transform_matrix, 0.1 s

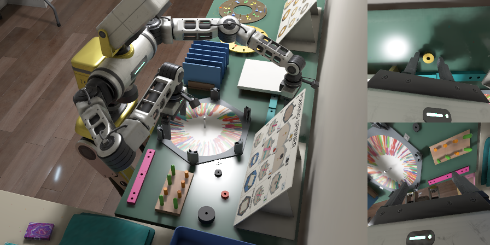R 312 -140 225, 0 0 -100, 0 -100 0, 110. L 602 302 17, 0 0 -100, -12 -99 0, 45. Base. Camera 789 -1035 1227, -32 64 -70, 91 40 -5
right matrix: 1.000 -0.001 0.000 0.312 -0.001 -1.000 0.000 -0.140 0.000 0.000 -1.000 0.225; gripper: 0.110
left matrix: 0.992 -0.124 0.001 0.602 -0.124 -0.992 0.001 0.302 0.001 -0.002 -1.000 0.017; gripper: 0.045
base: 0.000 0.000 0.000

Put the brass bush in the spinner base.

left matrix: 0.991 -0.131 -0.001 0.602 -0.131 -0.991 0.000 0.302 -0.001 0.000 -1.000 0.016
